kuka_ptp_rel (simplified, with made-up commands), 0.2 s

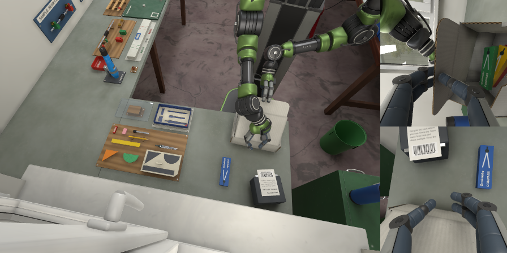R joints -20 21 54 48 -64 60, 596 44 104, 37 16 -92, 39 -92 -1, 27, tips 0 -23 146, 12 21 147, -12 22 146. L joints -64 -14 93 -46 -71 87, 413 16 202, 98 18 -9, -9 -1 -100, 0, tips 0 -1 141, 12 -16 145, -12 -17 145. Torso joints 810. Base. Camera 1027 -81 974, -42 -20 -89, -39 92 -3

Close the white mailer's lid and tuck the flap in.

R: PTP_REL {A1 -0.43, A2 1.58, A3 -5.43, A4 1.13, A5 2.76, A6 -2.49}
R: GRIP(27.6)
